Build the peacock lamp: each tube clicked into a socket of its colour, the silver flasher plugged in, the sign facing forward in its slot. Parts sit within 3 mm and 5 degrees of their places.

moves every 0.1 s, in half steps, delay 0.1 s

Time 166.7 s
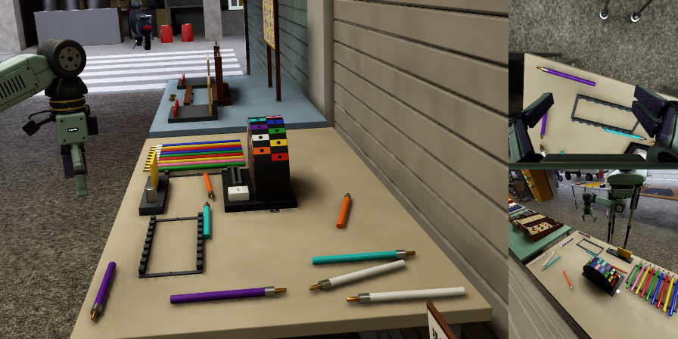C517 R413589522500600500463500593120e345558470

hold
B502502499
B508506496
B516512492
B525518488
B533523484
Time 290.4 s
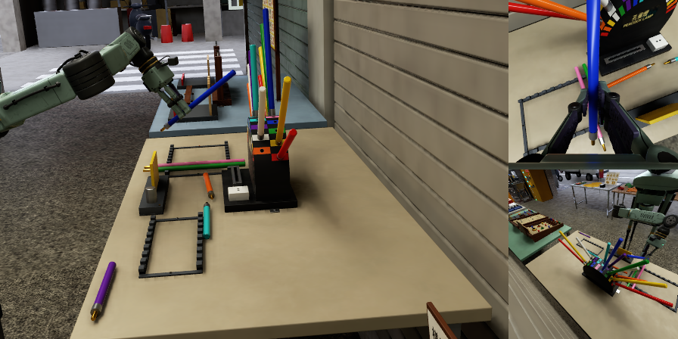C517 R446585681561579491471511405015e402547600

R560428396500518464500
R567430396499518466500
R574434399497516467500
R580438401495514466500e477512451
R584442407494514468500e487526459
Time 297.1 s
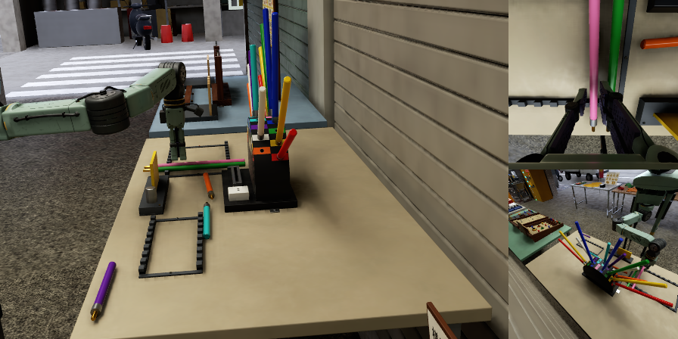C517 R437623691500600500509500400022e409571606

R503522499
R503532499
R501534498
R500526500
R499514502500500500478
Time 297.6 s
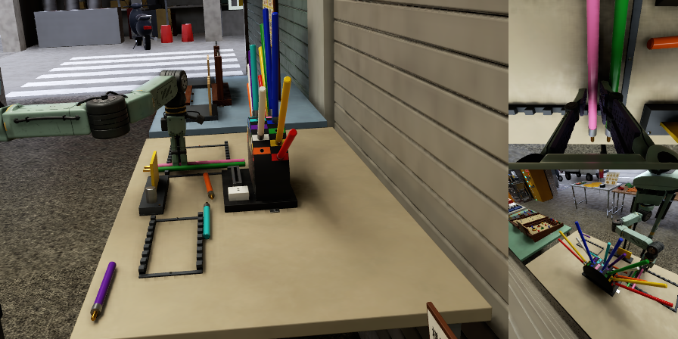C517 R437629691500600500509500400022e409574605

hold
hold
hold
hold
hold
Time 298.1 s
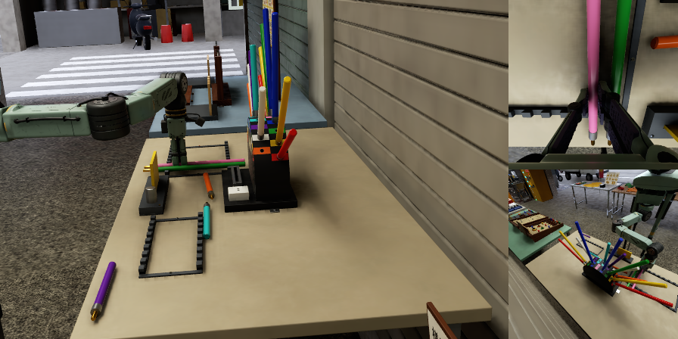C517 R437630691500600500509500400015e409575606

hold
hold
R500496500
R500482500
R501460498501500498500
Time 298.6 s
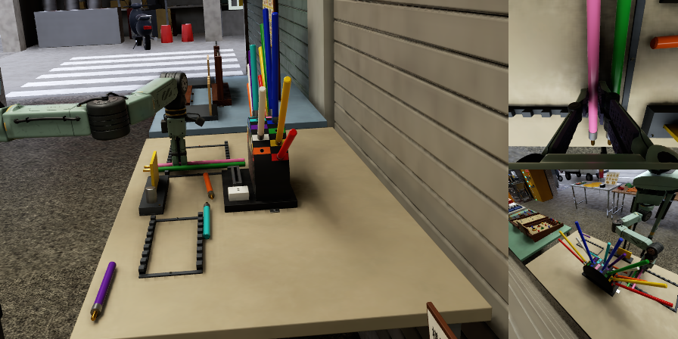C517 R437630691500600500509500400015e409575606

R500430487506502489500
R501406473510502478500
R506392453513500462500e470452417
R513392439518500451500e457460395
R521394425520500444500e444468384
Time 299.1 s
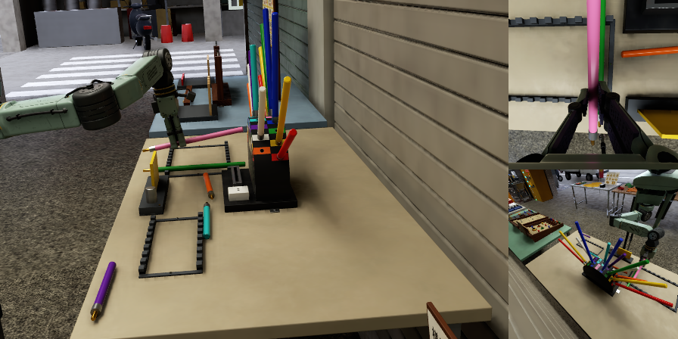C517 R438608684520598508509506401015e406565596

R525402420518498445500
R532406418515498446500
R539410416513498447500
R547414415511498451500
R554416413511496451500
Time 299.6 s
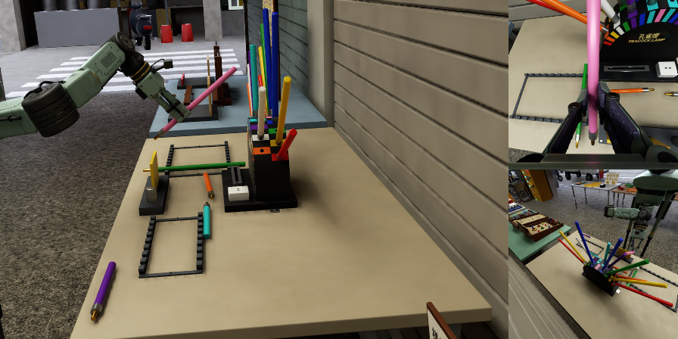C517 R446583663564574522516515402015e389560567

R564420417511494453500
R571422419508492454500
R580428425507490456500
R588434432507486458500
R599442442507484458500
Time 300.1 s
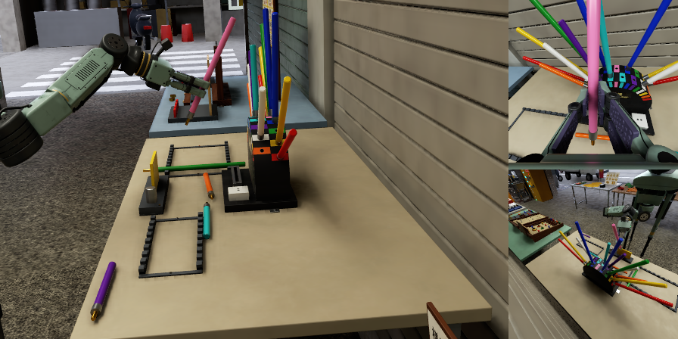C517 R464563642585541532529513405015e372571551

R610448452507480458500
R617460470505478457500e518548515
R621470488506478460500e532530524
R620484509506478466500e552508540
R612498521506480477500e556488546
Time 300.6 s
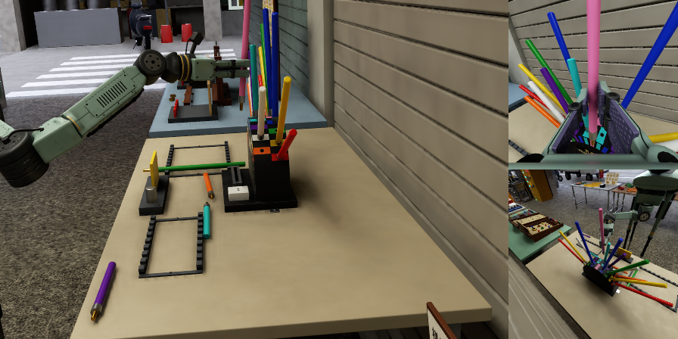C517 R493551633586508550550503413015e374583551

R581508523503486486500e544482537
R547518517e527494525
R521524512500498500500
R507524509
R501516504
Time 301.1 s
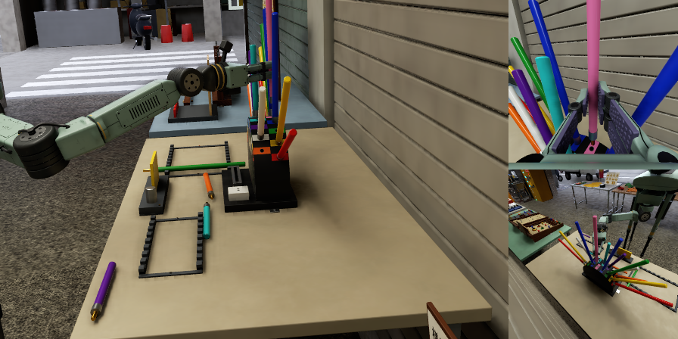C517 R508554637582499557557500418015e383581559

hold
hold
R501508503
R501516504
R501518503
R500518500
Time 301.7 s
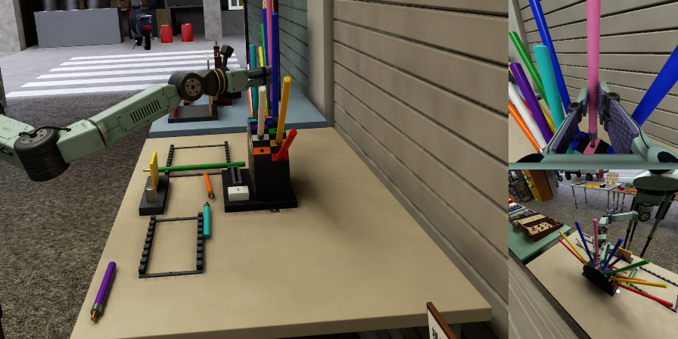C517 R509557638582500557557500418015e383583559

R500522500
R500532500
R502542501498500506500
R502544501497500508500
R501522503498500506500
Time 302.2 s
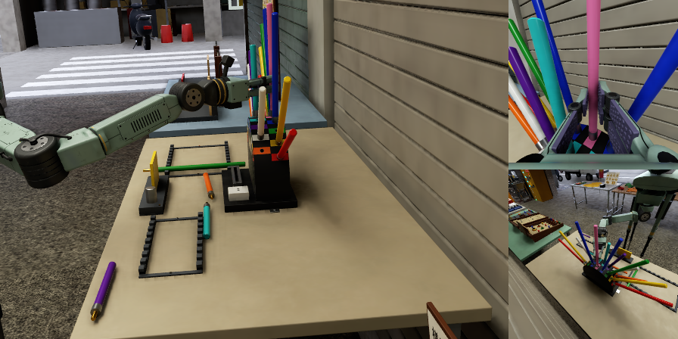C517 R508563638582500557557500418015e383587559

R502502501499500504500
R499496502499500502500
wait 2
R500494500
R500492500
hold
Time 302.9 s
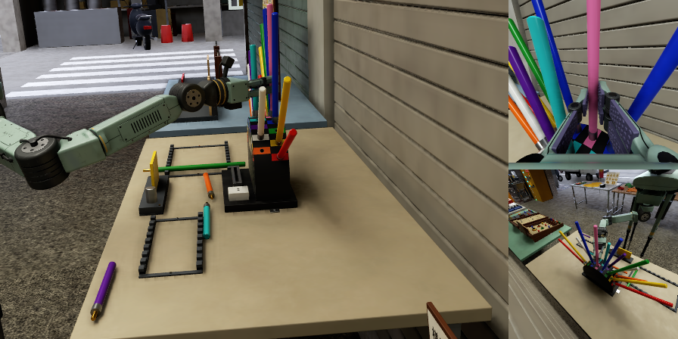C517 R509563638582500557557500418015e383588559

hold
R499496502
R499498502500500500511
hold
R500502500
hold
R499504497
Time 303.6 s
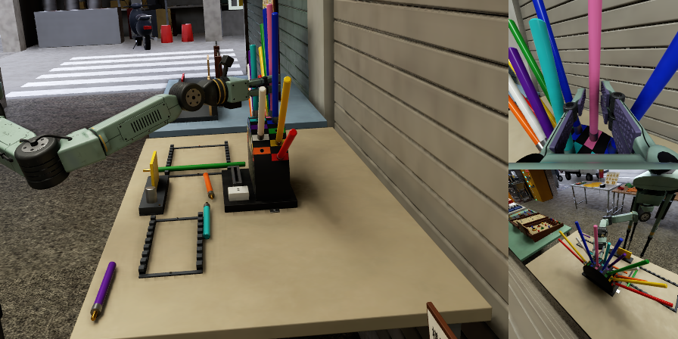C517 R508563638582500557557500418026e383587559

R485500488
R466502477497498501500
R439510468483494507500
R420522467465488515500
R413538477446480521500
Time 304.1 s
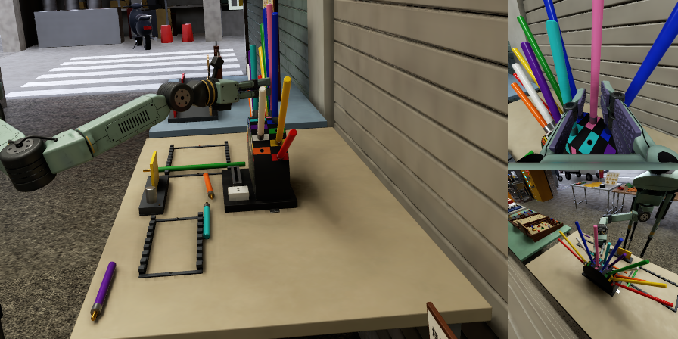C517 R500564633581506559559495419026e377587554

R413554494431472526500
R416570510428466529500
R415582518428462529500
R421594525428460529500
R430602528428460529500
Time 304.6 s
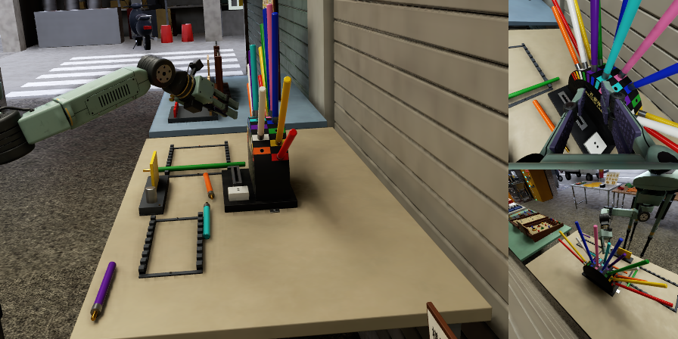C517 R478581633558558558581471448026e369570549

R442604530429462532500
R453604530431462533500
R462604529432460537500
R474598525435460538500
R484592520447464536500
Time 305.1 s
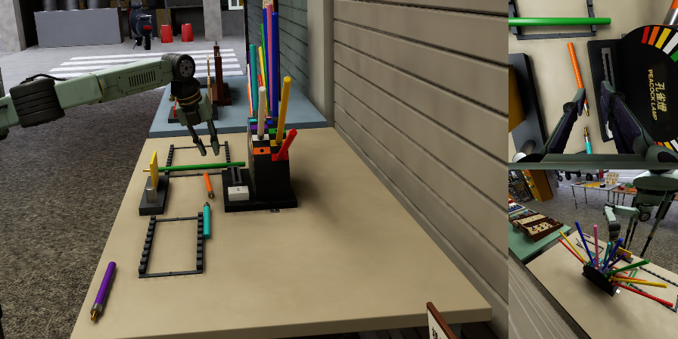C517 R465608640519596523598481497026e383556563

R492580512460472528500
R495564507477484517500
R499540504
R500518500
R500506500500500500500
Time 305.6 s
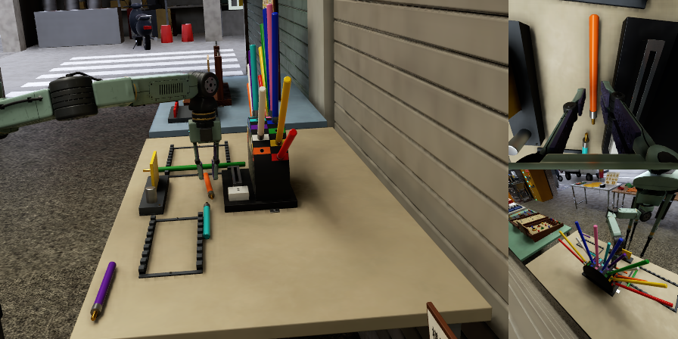C517 R463624643500600500599500517026e397557581

hold
hold
R501512498
R501524496
R501534496
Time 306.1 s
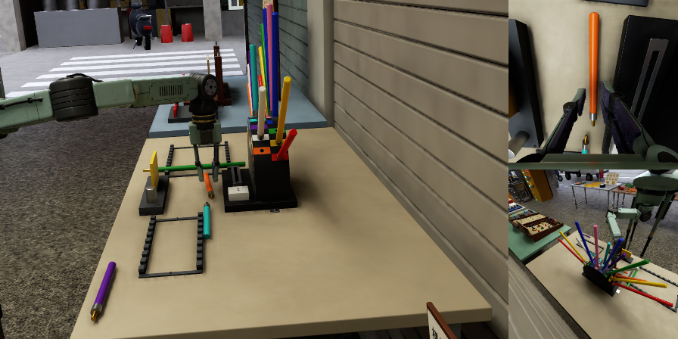C517 R463626643500600500599500517026e397558581

R502534501
R500526500
R500514500500500500474
hold
hold
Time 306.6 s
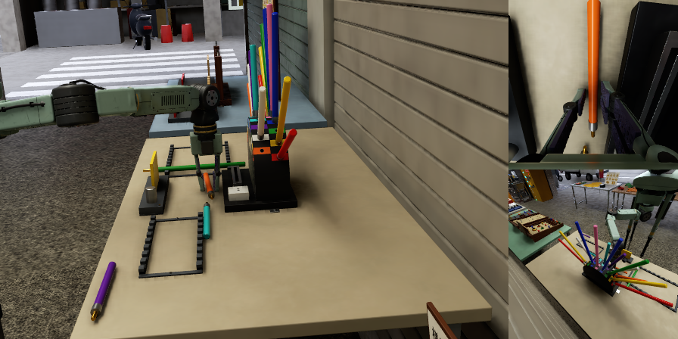C517 R464632642500600500599500517024e398561581

hold
hold
hold
hold
hold
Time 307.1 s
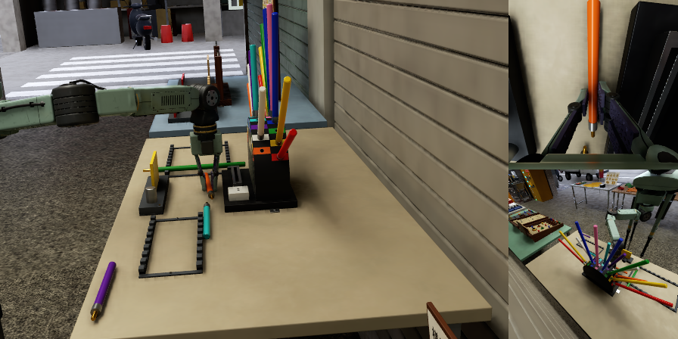C517 R464632642500600500599500517015e398561581

R500498500
R500482500
R501462498501504498500
R498440482505522487500
R495430466510542478500
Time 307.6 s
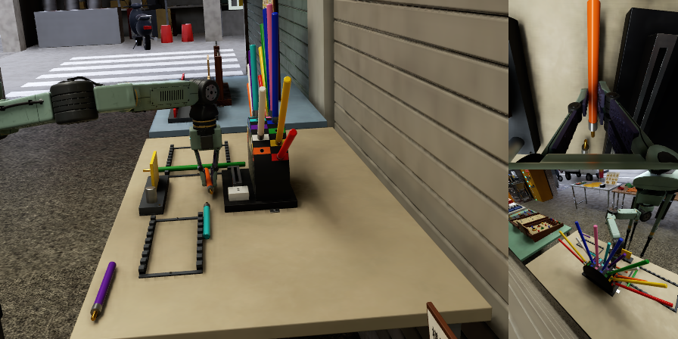C517 R464627642501600501599499514015e397560581

R495430454517558470500
R497440450522568468500
R499450444526570469500
R498452440532570471500
R499452436536568470500
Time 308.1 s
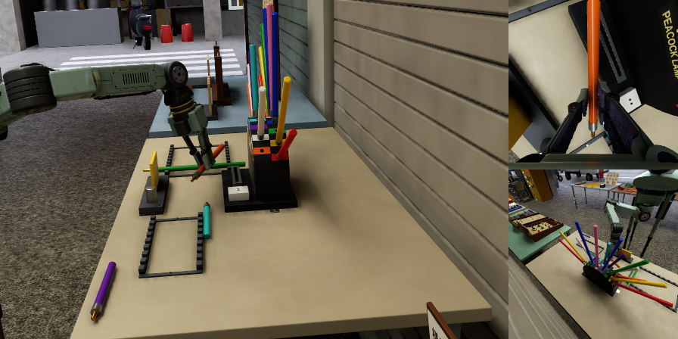C517 R463611629531595509587475458015e381549563

R503452433540568472500
R507454432541566474500
R512456430545566476500
R520458426547566474500
R526458427547564476500
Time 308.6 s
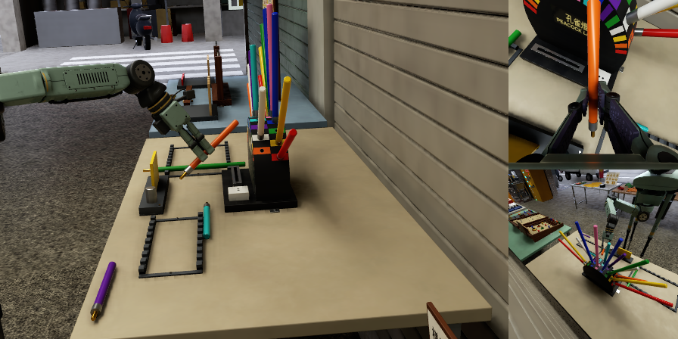C517 R464599611560579513540485409015e358548548

R535460425547564476500
R543462433545562476500
R555464437545562474500
R563466442546562472500
R573472450549560471500
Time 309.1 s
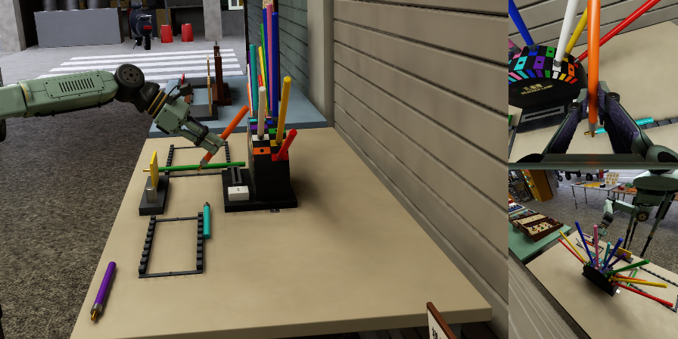C517 R475589594580559502486523404015e350555542

R580476461549558469500
R587482476551556471500
R589486489552552474500
R575496504540538483500
R548506513524522492500
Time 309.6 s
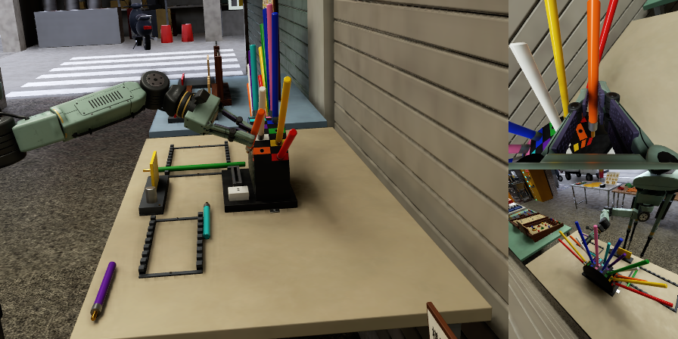C517 R497583586589542483457567440015e366573546

R523510519510510497500
R508510520503504499500
R500508513
hold
hold
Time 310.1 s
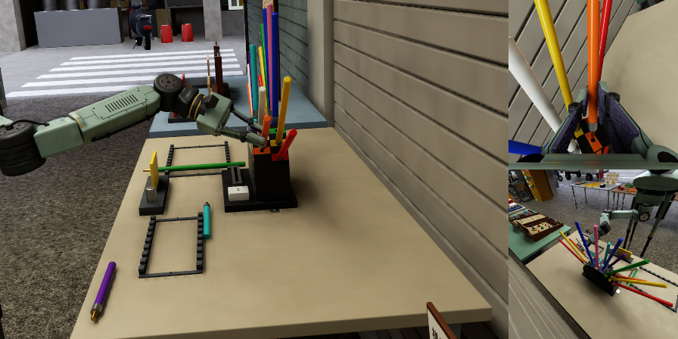C517 R501585589589541479455572448015e374577551

hold
R499504508
R499508515
R500510519
R498510516
R498512518e505500504
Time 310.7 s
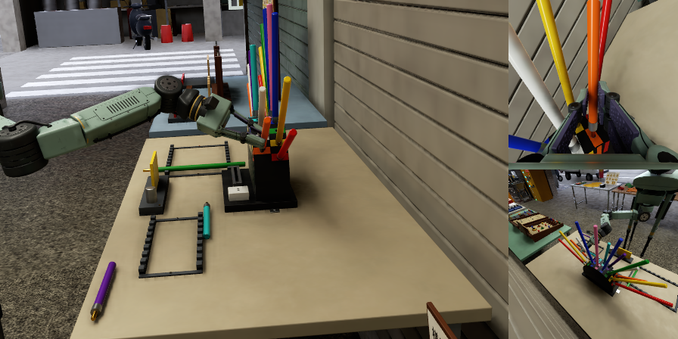C517 R501587592589541479454572447015e375578552

R498518525
R499524538503494503500
R501524545504492506500
R501510520501496503500
R501500496500500500500
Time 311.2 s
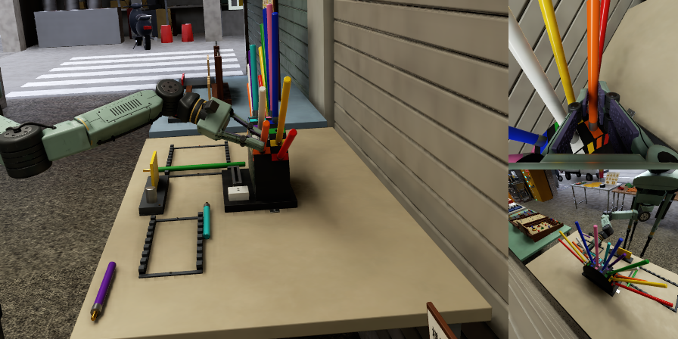C517 R500590596589542480454572447015e377580553

R501496492
R500496494
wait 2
R500498500
R501500503500500500511e500492500
hold
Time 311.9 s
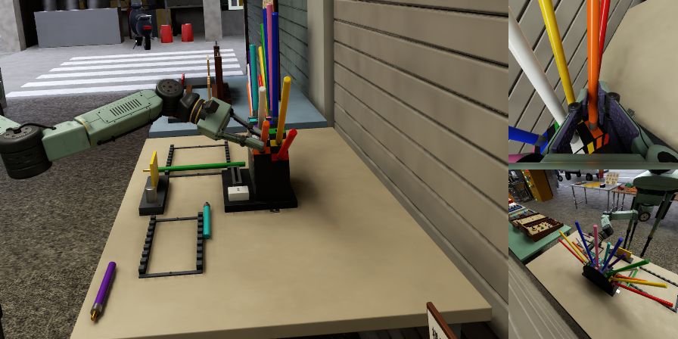C517 R500590596589542480454572447015e376580553

hold
hold
R496500501
R482492504
R468486508501502503500
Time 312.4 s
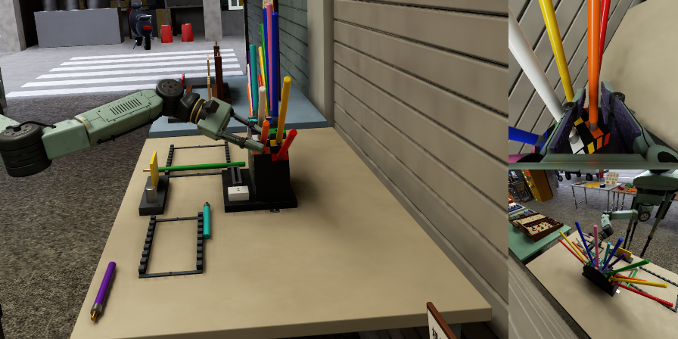C517 R500589596589542480454572447026e376579553

R450488508507504515500
R438496508514510533500
R432520505522516550500
R430546507528520563500
R424574505530524570500
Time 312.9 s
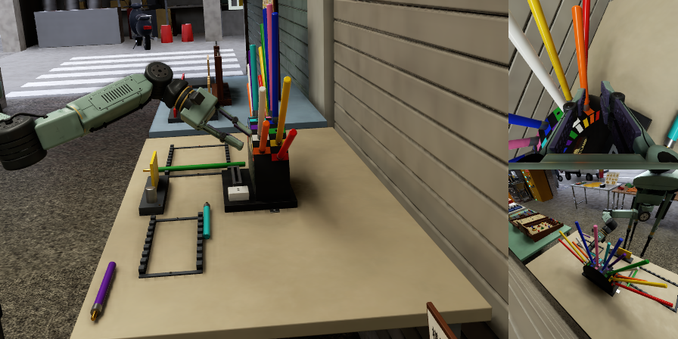C517 R487589598577560479438566457026e375574552

R423588507530522570500
R425598507531522573500
R436598507532520571500e529522525
R455592507525514562500e529506525
R470580506520510552500e527506527
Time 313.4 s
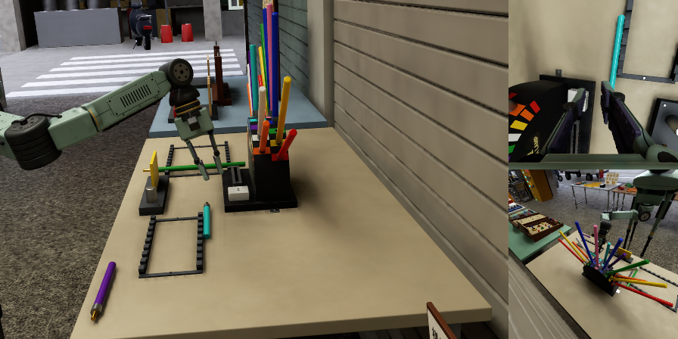C517 R469611600524597491404523486026e381576557

R486554503511504529500e519508517
R493538502504502512500
R499518502
R500506500
hold
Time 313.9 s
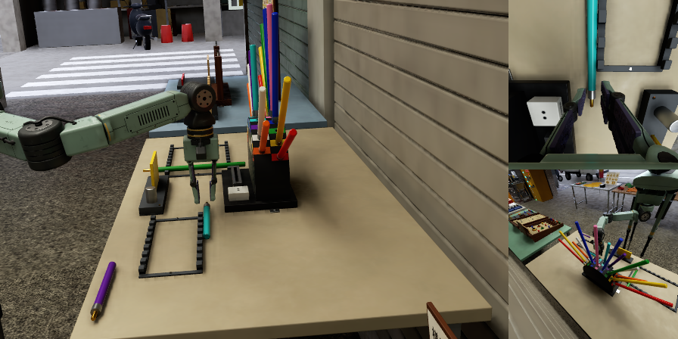C517 R465624601500600500400500491026e385578561

hold
hold
R503510499
R505522498
R505532498
R503534499
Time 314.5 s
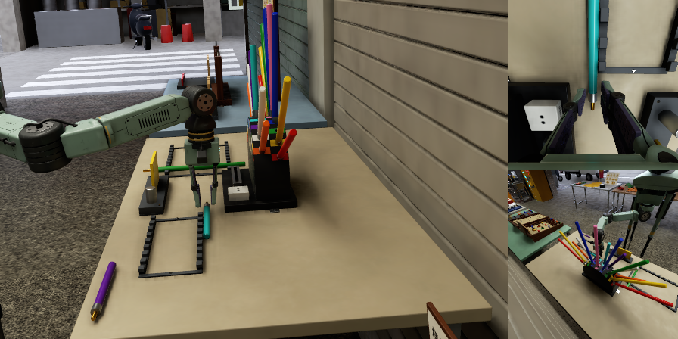C517 R465627600500600500400500491026e385579561

R500524500
R500514500
hold
hold
R500500500500502500474
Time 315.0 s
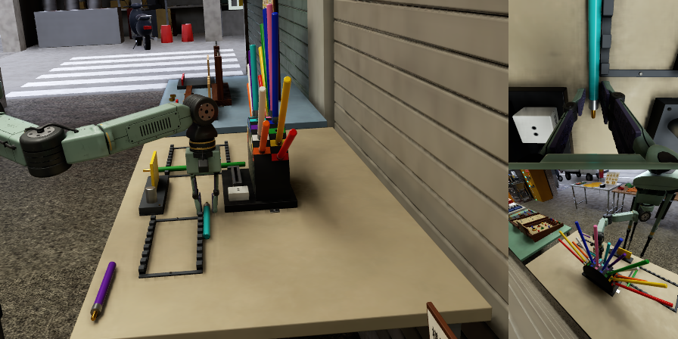C517 R466632600500600500400500491026e385582561

hold
R500500500500500500500
hold
hold
hold
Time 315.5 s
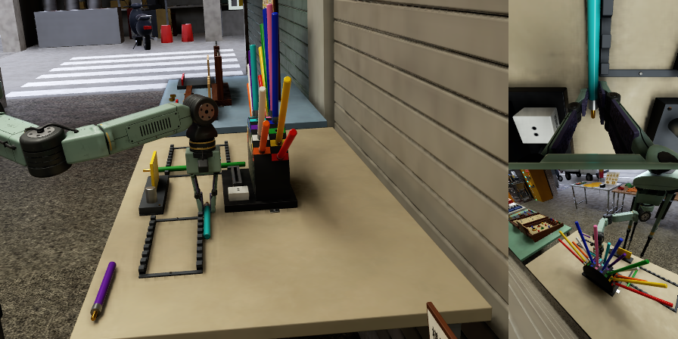C517 R466632600500600500400500492016e385582561

hold
hold
R499500502
R499498510
R499496521500498500500
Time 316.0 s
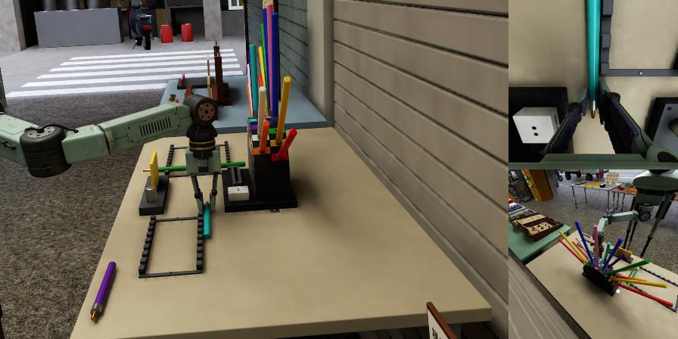C517 R465632600500600500400500492016e385582561

R501498534
R500500542500496500500
R500500542
R501500534
R501502522
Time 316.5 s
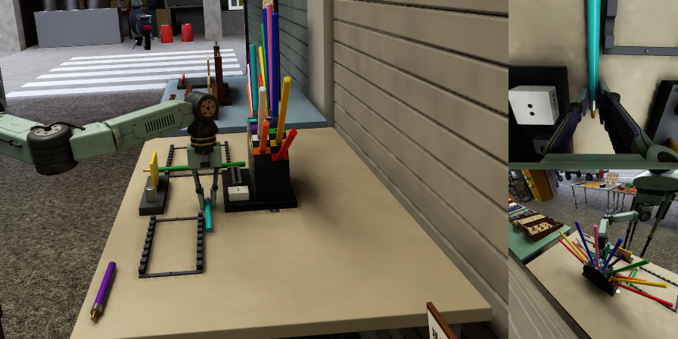C517 R465631610500600500401500490016e388582564

R500502511
hold
hold
hold
R500500500500498500510
hold
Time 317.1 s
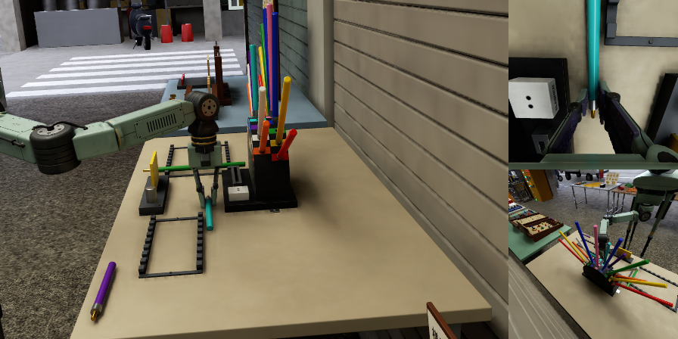C517 R466632612500600500401500490016e389582565

R500500500500500500500
hold
hold
hold
R501498492
R502496475
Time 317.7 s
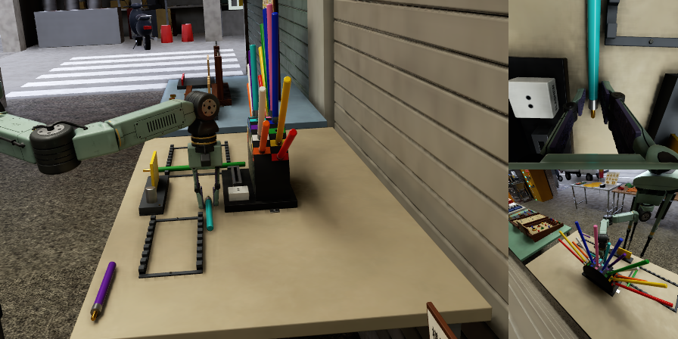C517 R466632612500600500401500489026e389582565

R504496459
R505500451
R504502459
R502504475
R501502492500500500474
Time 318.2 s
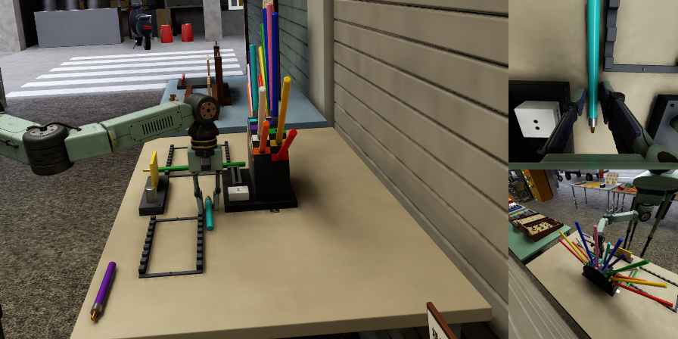C517 R466631602500600500401500489026e386581562

hold
hold
hold
hold
hold
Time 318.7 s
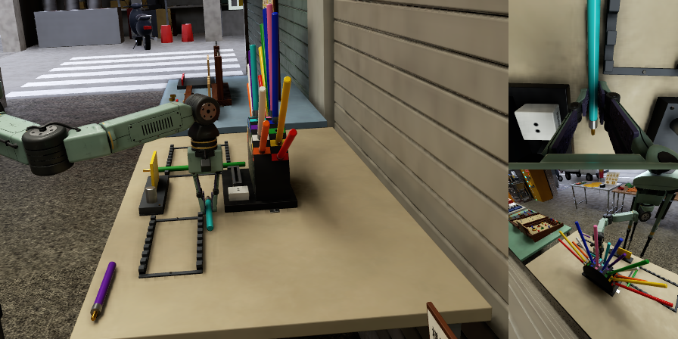C517 R467632601500600500401500489015e386581562

hold
hold
R500490500
R500474500
R503444503496496494500
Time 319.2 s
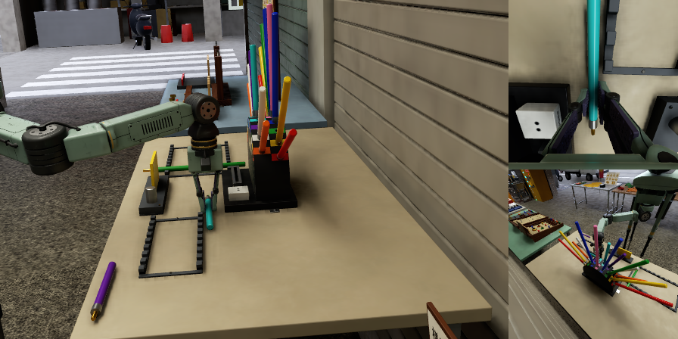C517 R467630601500600500401500489015e386581562

R507414511490490488500
R510392519479480476500e499440502
R516386527469470463500e494436500
R521388531461464454500
R524386534457466453500
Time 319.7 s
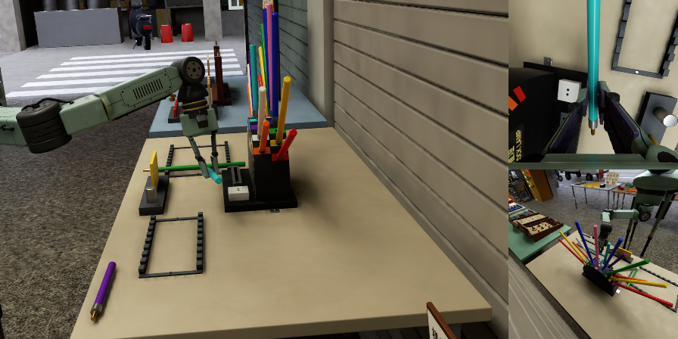C517 R469606606522596485406517471015e385569562

R528388535456468457500
R535386538455468459500
R541386540453470458500
R547390542453472458500
R552400546452472457500e516474533
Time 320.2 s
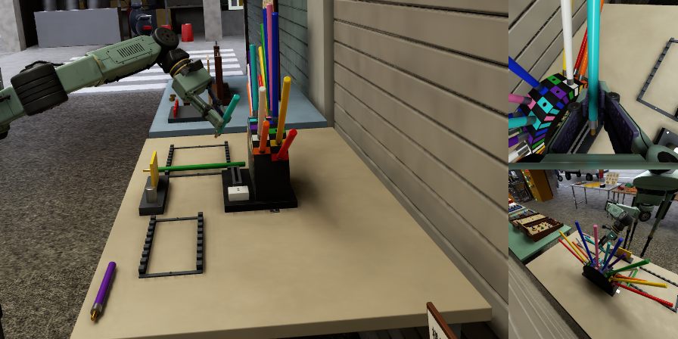C517 R478577615563568462429530437015e384549567

R561408549448474454500e521486535
R565428549447478453500
R564450546446482455500
R554478540456486463500
R536504530473490475500
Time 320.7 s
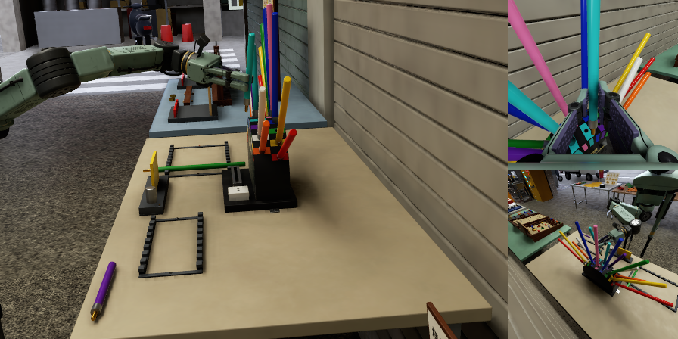C517 R494557628588519457454517413015e389542578

R521522518485496488500
R508526507
R501520503
hold
hold
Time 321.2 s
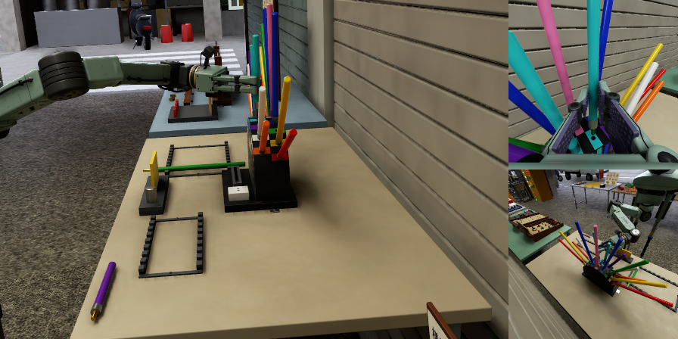C517 R498562631590507458457512410015e393545582

R501502498
hold
R501500498501500498500
R500500500
R499508502
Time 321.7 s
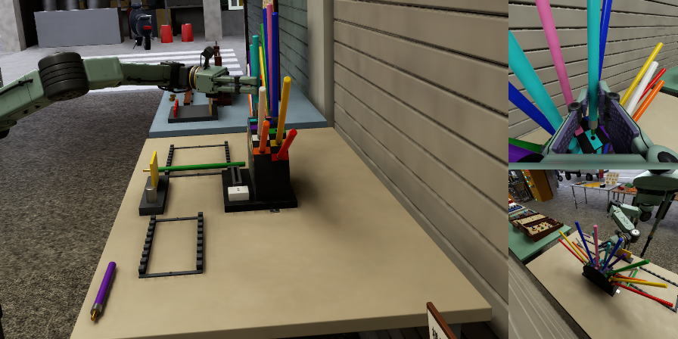C517 R498562631591507458457512410015e393545582

R499518502
R501520503
R501518503
R501522504
R501532503
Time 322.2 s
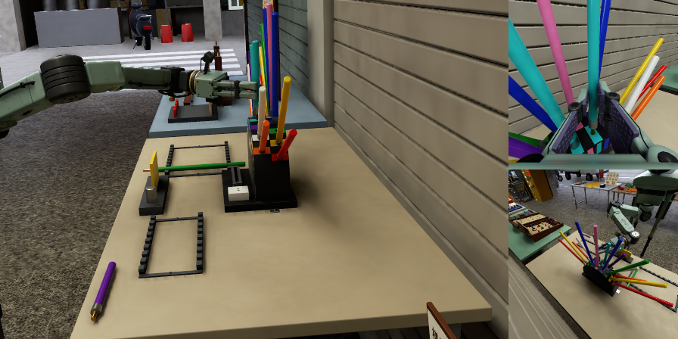C517 R497565631590507458457512410015e394547582

R501540504501498504500
R501542504502498507500
R501518503501500504500e501500503
R503500499499500502500e497488503
R503494499501500503500
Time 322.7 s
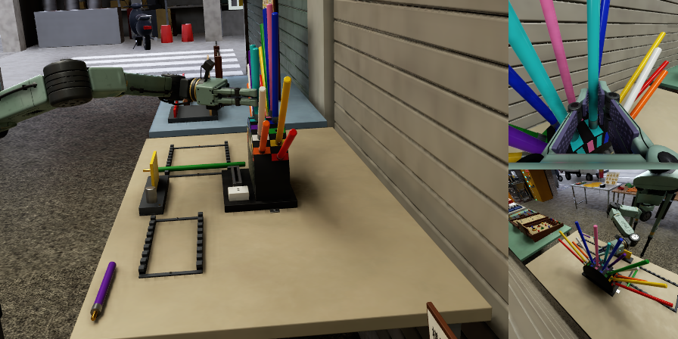C517 R497569632591506458458512410015e395549582

hold
R503494499
hold
hold
R503498499
R503500499500500500511
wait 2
